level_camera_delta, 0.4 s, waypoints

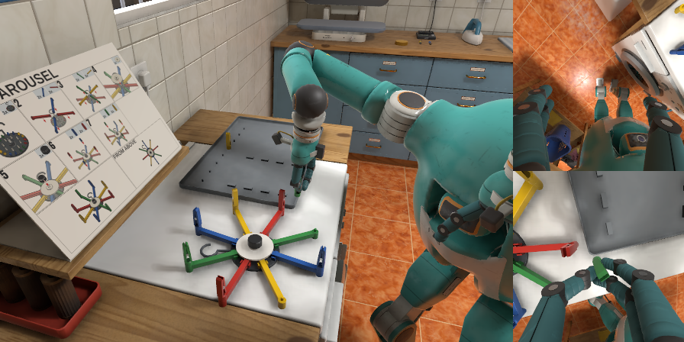R 107 511 739, -1 99 12, 46 -10 88, 0, tips 0 -8 144, 12 11 148, -12 -2 142. L 326 383 354, 0 100 0, -51 0 86, 126, tips 0 75 145, 12 -74 147, -12 -74 147. Base. Camera 589, 0 54 84, 100 1 0

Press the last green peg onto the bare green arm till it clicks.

R528499417501470499500t500519490i500472485m500492495 L500500500500500500500 B500500500
